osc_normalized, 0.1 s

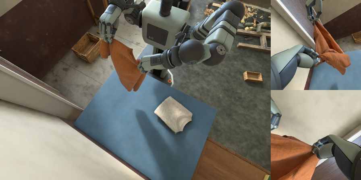R 478 -51 1361, 47 8 -88, 88 0 47, 0, tips 13 42 100, 19 48 106, 4 48 106, -11 41 102. L 475 110 1288, -11 -28 -95, -56 81 -17, 0, tips 16 -41 102, 19 -51 107, 3 -46 104, -11 -43 103. Base. Camera 737 241 1748, -30 -23 -93, -52 85 -5

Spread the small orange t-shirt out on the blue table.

[0.000, 0.000, 0.000, 0.000, 0.000, 0.000, 1.00, 0.000, 0.000, 0.000, 0.000, 0.000, 0.000, 0.000, 0.000, 0.000, 0.000, 0.000, 0.000, 0.000, 0.000, 0.000, 0.000, 0.000, 0.000, 0.98, -0.005, 0.063, 0.022, 0.003, -0.037, 0.013, 0.001, -0.019, 0.007, 0.000, -0.009, 0.000, 0.000, 0.000, 0.000]
